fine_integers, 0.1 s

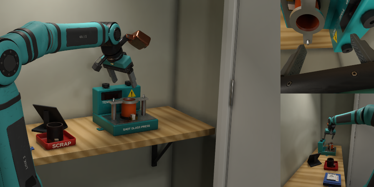R 579 -86 178, 49 -11 -86, 32 95 6, 86. Camera -1045 -707 573, 92 31 -25, 33 -94 2
57904,-8570,17833,4393,25747,-423,8585

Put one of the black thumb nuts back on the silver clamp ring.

58436,-5304,18910,5957,27334,-315,8585
